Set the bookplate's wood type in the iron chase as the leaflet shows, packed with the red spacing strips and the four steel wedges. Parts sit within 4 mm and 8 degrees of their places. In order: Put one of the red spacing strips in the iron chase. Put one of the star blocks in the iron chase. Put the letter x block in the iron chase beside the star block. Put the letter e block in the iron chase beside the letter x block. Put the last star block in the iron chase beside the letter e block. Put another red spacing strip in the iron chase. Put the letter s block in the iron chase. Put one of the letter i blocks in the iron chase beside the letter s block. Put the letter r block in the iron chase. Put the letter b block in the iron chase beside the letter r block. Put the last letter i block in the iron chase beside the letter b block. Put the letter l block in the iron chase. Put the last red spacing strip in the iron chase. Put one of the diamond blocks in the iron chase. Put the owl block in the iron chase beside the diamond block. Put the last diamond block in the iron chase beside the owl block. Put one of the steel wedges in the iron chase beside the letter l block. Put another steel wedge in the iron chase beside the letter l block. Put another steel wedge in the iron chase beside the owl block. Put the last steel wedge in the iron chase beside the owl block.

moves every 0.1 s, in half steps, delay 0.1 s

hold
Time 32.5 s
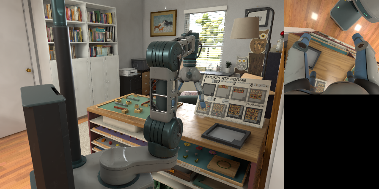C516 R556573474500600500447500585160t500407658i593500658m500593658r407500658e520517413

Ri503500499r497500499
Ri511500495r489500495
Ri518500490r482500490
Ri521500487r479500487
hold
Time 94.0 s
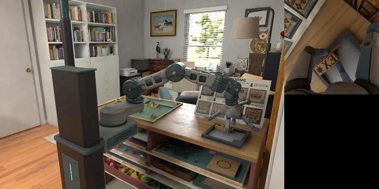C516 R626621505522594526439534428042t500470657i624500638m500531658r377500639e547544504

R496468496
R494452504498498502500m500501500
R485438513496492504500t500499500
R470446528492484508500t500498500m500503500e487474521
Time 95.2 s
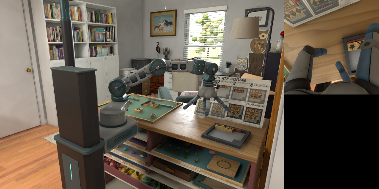C516 R594607532501600505488505401044t500468657i624500638m500532657r376500639e522540533

R393498592494444502500e397478549
R393500592496442502500e398476535
R391502592498442502500
R393500592498444500500
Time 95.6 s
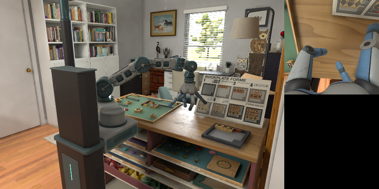C516 R571607551500600501529501404044t500468657i624500638m500532657r376500639e499537543

R395502591498444500500
R395500593498444502500e421480516
R393500592500446502500e429486512
R395500593500446502500e435486515
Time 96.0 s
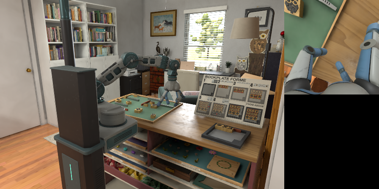C516 R549607571501600500566499425044t500468657i624500638m500532657r376500639e481532546

R395500593500444502500e439486517
R395500593500444502500e443494517
R395500593500444500500
R395500593500444500500
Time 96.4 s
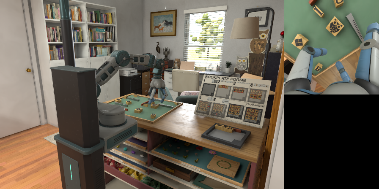C516 R523607592500600500592500462044t500468657i624500638m500532657r376500639e464529551

R395500593500444502500
R395500593500446502500e456510532
R395502593500444500500e456518536
R397508591500444500500
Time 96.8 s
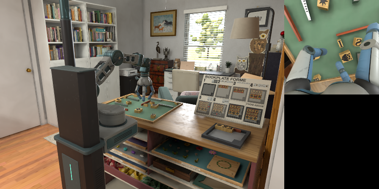C516 R503607610500600500600500497044t500468657i624500638m500532657r376500639e457529556

R399516589500446502500
R412524579502454502500
R426526566502462500500e474526537
R445522547502472500500e481524527
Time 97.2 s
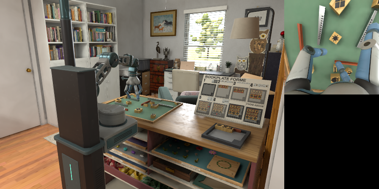C516 R482610628500600499593500535044t500468657i624500638m500532657r376500639e449533565

R464518530502480500500
R483510515502490500500
hold
R500500500
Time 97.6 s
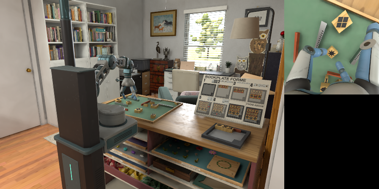C516 R473614635500600500587500550044t500468657i624500638m500532657r376500639e445537570

hold
hold
R502512500
R502530500
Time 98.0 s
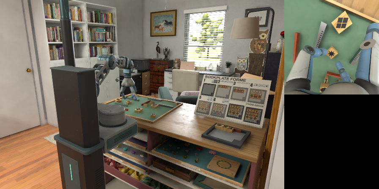C516 R473614635500600500587500550044t500468657i624500638m500532657r376500639e445537570

R502538500
R500536500
R500526500
R500518498t500501500
